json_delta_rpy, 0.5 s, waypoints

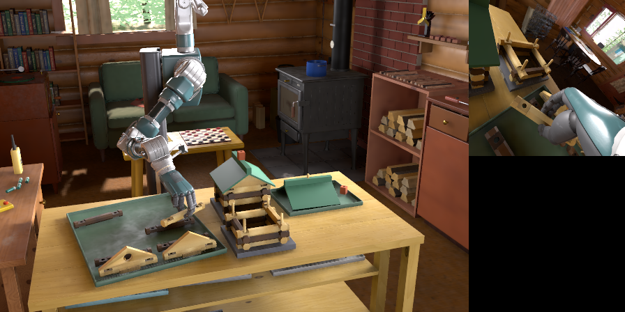R 4 -673 93, 1 0 -100, 65 -76 0, 17, tips 15 30 124, 24 62 125, 6 62 126, -9 41 58, -21 40 53. Base. Camera 9 -2161 810, 10 94 -34, 99 -11 -2

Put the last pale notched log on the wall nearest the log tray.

{"arm": {"position": {"x": 56.9, "y": -19.1, "z": 26.1}, "rotation": {"roll": 0.0, "pitch": 0.3, "yaw": 20.5}, "grip": 0.02, "thumb": {"thumb_x": 2.1, "thumb_y": 16.8, "thumb_z": -4.9}, "index": {"index_x": -1.2, "index_y": -8.4, "index_z": -2.7}, "middle": {"middle_x": -0.3, "middle_y": -8.4, "middle_z": -3.2}, "ring": {"ring_x": -1.0, "ring_y": 1.3, "ring_z": -1.4}, "little": {"little_x": 0.0, "little_y": 1.0, "little_z": -1.2}}, "base": {"forward": 0.1, "left": 0.1, "turn_left": 0.0}}
